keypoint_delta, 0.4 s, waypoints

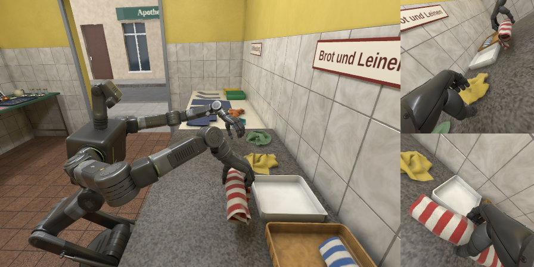R 127 469 599, 0 100 0, 100 0 1, 61, tips 18 -2 124, 21 74 126, 4 73 126, -13 71 121, -28 69 109. L 192 494 1046, 25 91 -35, -53 42 74, 50, tips 15 -14 125, 21 -80 126, 4 -79 126, -13 -80 121, -28 -82 109. Base. Camera 604, -1 41 91, 100 3 0

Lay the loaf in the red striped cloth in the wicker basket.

R500499500514500501484500500t498517501i500491499m501494498r500497500l500500500 L500500500497501504502497498t500500500i500500500m500500500r500500500l500500500 B506484500
